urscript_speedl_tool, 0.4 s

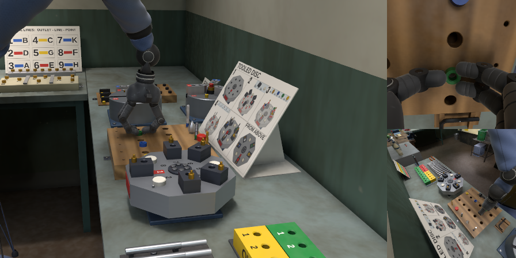R -168 503 1383, -11 99 -3, -96 -12 -25, 12, tips 0 -19 158, 15 15 160, -15 17 160. Camera 1356, 1 33 94, 100 -3 0

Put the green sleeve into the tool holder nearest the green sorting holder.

speedl(in_tool([0.002, 0.006, -0.045, 0.00, 0.00, 0.00]), a=5)
rq_move(255)
set_thumb([0.000, 0.003, -0.001])
set_index([0.000, -0.005, -0.001])
set_middle([0.000, -0.002, 0.000])
